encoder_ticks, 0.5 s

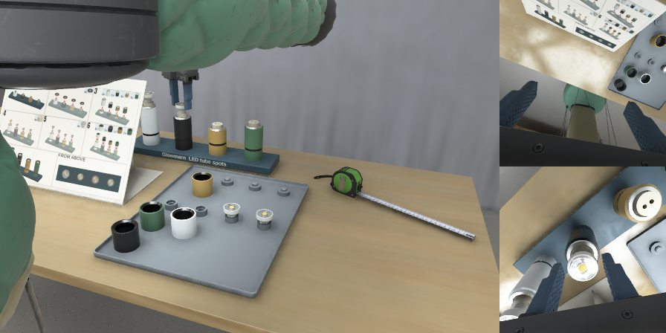R joints 84 17 -94 65 87 -82 83, 964 -21 161, 0 0 -100, -57 -82 0, 48. L joints 108 50 -88 122 -73 97 -107, 618 175 482, 0 0 -100, 0 -100 0, 110. Torso joints 814. Camera -150 -400 511, 89 14 -43, 16 -99 1
2999,2243,976,2786,3034,1120,2992,48,3271,2621,1045,3441,1220,3149,834,110,814

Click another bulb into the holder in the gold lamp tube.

3011,2257,985,2812,3037,1103,3012,48,3271,2621,1045,3441,1220,3149,835,110,814
